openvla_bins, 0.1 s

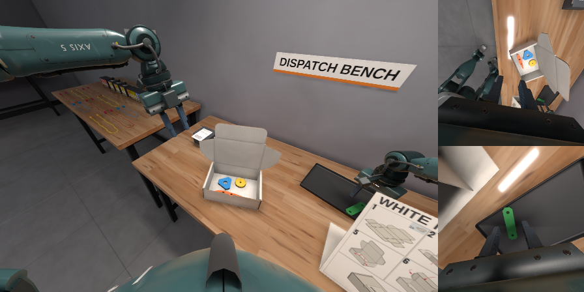R 548 207 561, 1 78 63, -40 -57 72, 46. L -117 -50 432, 22 79 58, 75 -52 41, 33. Base. Head 1 40. Camera 1383, 0 -76 -64

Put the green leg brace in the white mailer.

132 130 129 128 130 131 106 128 128 128 128 128 128 77 128 128 128 128 128
